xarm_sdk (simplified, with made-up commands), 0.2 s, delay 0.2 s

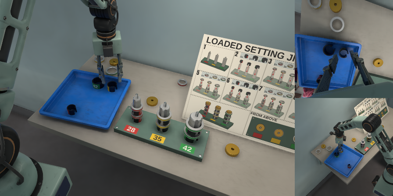R 540 -55 65, 1 -1 -100, 38 -93 1, 49. Base. Camera -133 -333 653, 70 14 -70, 22 -98 2
arm.set_servo_cartesian([539.8, -54.6, 64.9, 179.5, -0.1, 22.1])
arm.set_gripper_position(301)
base.move(0.0, 0.0, 0.0)

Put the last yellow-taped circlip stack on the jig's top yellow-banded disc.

arm.set_servo_cartesian([539.4, -54.8, 60.2, 179.6, -0.3, 22.1])
base.move(0.1, 0.0, 0.0)
